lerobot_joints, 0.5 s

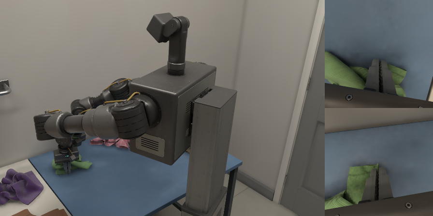R joints 72 -9 -113 33 -54 -11 -30, 674 -65 816, 33 -8 -94, -23 -97 0, 3. L joints 72 6 -103 62 -65 -11 109, 566 78 814, 6 -4 -100, 61 79 1, 3. Torso joints 824. Base. Camera -439 985 1755, 44 -80 -41, -87 -49 4
{"right_j1.pos": 72.1, "right_j2.pos": -8.6, "right_j3.pos": -112.9, "right_j4.pos": 33.0, "right_j5.pos": -54.5, "right_j6.pos": -10.9, "right_j7.pos": -30.4, "right_grip.pos": 3, "left_j1.pos": 72.0, "left_j2.pos": 6.0, "left_j3.pos": -103.0, "left_j4.pos": 62.5, "left_j5.pos": -64.7, "left_j6.pos": -10.9, "left_j7.pos": 108.6, "left_grip.pos": 3, "t1.pos": 824.4, "forward.pos": 0.0, "left.pos": 0.0, "turn_left.pos": 0.0}

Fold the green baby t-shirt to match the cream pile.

{"right_j1.pos": 71.5, "right_j2.pos": -9.7, "right_j3.pos": -113.3, "right_j4.pos": 30.6, "right_j5.pos": -54.2, "right_j6.pos": -10.0, "right_j7.pos": -31.3, "right_grip.pos": 2, "left_j1.pos": 71.8, "left_j2.pos": 5.9, "left_j3.pos": -103.2, "left_j4.pos": 61.2, "left_j5.pos": -64.4, "left_j6.pos": -10.4, "left_j7.pos": 107.7, "left_grip.pos": 1, "t1.pos": 823.9, "forward.pos": 0.0, "left.pos": 0.0, "turn_left.pos": 0.0}
